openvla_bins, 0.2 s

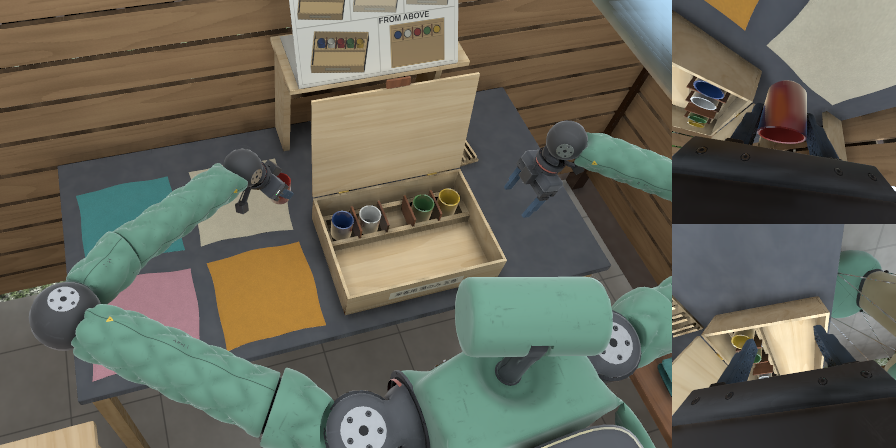R 454 -62 1581, -31 60 74, 34 79 -50, 80. L -144 -94 1619, 31 15 94, -72 -61 33, 56. Base. Camera 1450, 7 -55 -83

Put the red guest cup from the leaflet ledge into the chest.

128 128 128 128 128 128 185 142 151 108 126 144 152 122 128 128 128
